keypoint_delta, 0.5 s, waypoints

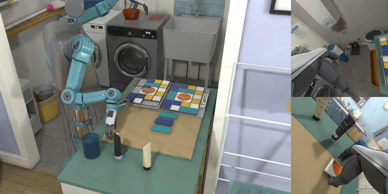R -201 1042 1311, 0 100 0, -23 0 -97, 71, tips 15 4 124, 22 89 126, 4 90 126. L -49 587 2111, 0 100 0, -89 0 -45, 96, tips 15 12 123, 21 -106 124, 4 -106 125. Base. Camera 1084, -1 52 85, 100 1 0

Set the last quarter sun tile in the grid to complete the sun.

R501516500496500479505499522t500512500i500488500m500488500 L500500500
